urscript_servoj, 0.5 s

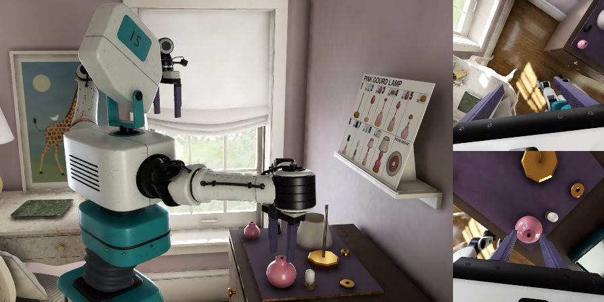R joints 119 76 -125 124 -88 81 -129, 359 -341 958, 0 0 -100, -10 -100 0, 57. L joints -27 142 50 73 132 -108 25, 438 313 1296, 0 0 -100, 0 -100 0, 128. Torso joints 402. Base. Camera -514 -1009 1544, 67 70 -25, 72 -70 0
servoj([2.0821, 1.3192, -2.1738, 2.1558, -1.5306, 1.4180, -2.2489]) # right
rq_move(140) # right
servoj([-0.4743, 2.4836, 0.8663, 1.2791, 2.3114, -1.8933, 0.4364]) # left
rq_move(0) # left
set_torso([0.402])
set_base([0.000, 0.000, 0.0000])

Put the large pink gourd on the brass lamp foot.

servoj([2.0063, 1.3235, -2.1394, 2.1542, -1.5697, 1.3929, -2.2430]) # right
rq_move(220) # right
servoj([-0.4745, 2.4823, 0.8660, 1.2814, 2.3110, -1.8917, 0.4372]) # left
set_base([0.000, 0.000, 0.0003])
